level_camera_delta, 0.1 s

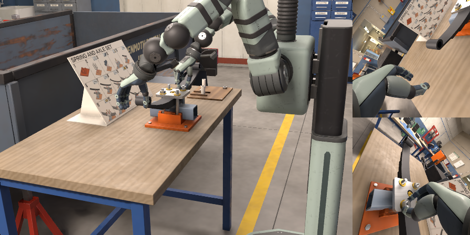R 13 446 1597, -2 100 -2, -89 -3 -45, 5, tips 12 26 104, 13 52 105, 5 36 56, -8 34 50. L -132 390 1193, 0 100 0, 82 0 -57, 40, tips 37 -22 103, 17 -75 105, 6 -75 107, -11 -74 102. Base. Camera 1388, -1 34 94, 100 3 0

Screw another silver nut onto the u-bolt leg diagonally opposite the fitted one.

R499500499501534500495t503517494i503483494m500500499r500500499 L500500499500500500499t500500500i500501500m500501500r500499500 B500500500
